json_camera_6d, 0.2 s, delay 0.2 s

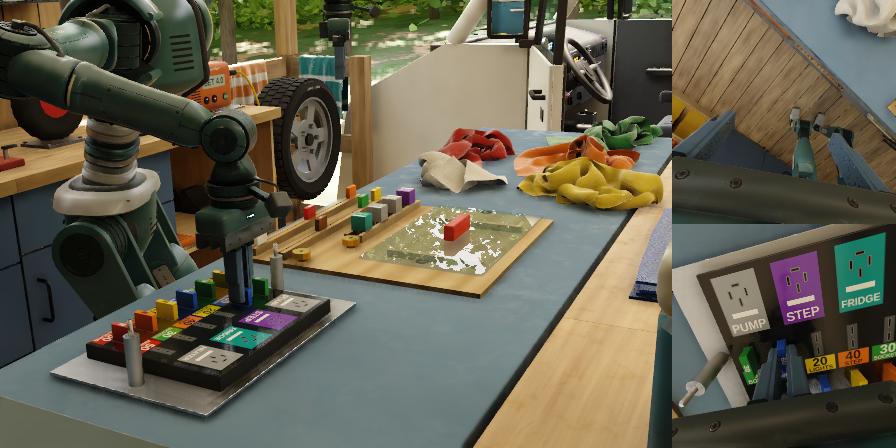R -127 89 1085, 3 96 29, -48 27 -83, 8. L 10 -354 1893, 3 96 29, -3 29 -96, 110. Base. Camera 435, -3 -96 -29
{"right": {"position": [-0.127, 0.089, 1.085], "rotation": [0.876, 0.108, -0.471, -0.482, 0.266, -0.835], "gripper": 0.008}, "left": {"position": [0.010, -0.354, 1.893], "rotation": [0.999, -0.023, -0.039, -0.031, 0.286, -0.958], "gripper": 0.110}, "base": [0.000, 0.000, 0.000]}

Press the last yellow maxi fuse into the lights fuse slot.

{"right": {"position": [-0.127, 0.086, 1.084], "rotation": [0.875, 0.110, -0.471, -0.482, 0.266, -0.835], "gripper": 0.025}, "left": {"position": [0.010, -0.353, 1.894], "rotation": [0.999, -0.023, -0.039, -0.031, 0.286, -0.958], "gripper": 0.110}, "base": [0.000, 0.000, 0.000]}
